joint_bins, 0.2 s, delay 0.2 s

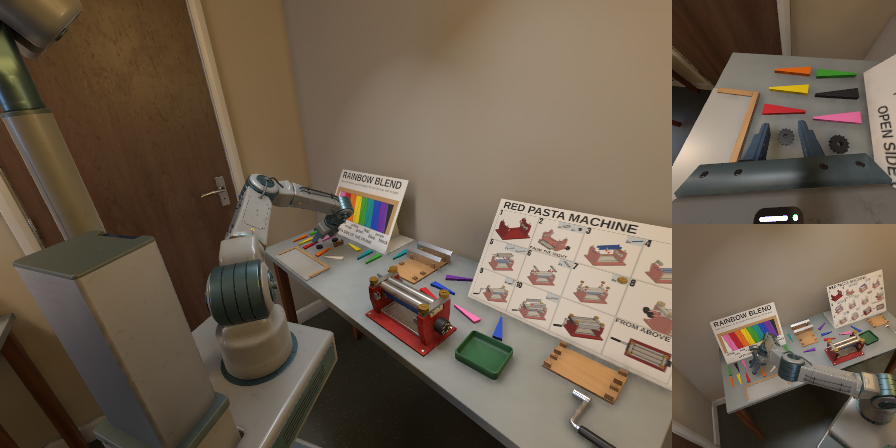R joints -34 72 -55 77 105 81 61, 713 200 829, 18 68 -71, 96 -27 -2, 39. Torso joints 492. Base. Camera -308 -415 1371, 82 42 -38, 41 -91 -13

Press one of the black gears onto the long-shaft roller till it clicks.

129 129 129 127 129 127 127 91 128 128 128 128
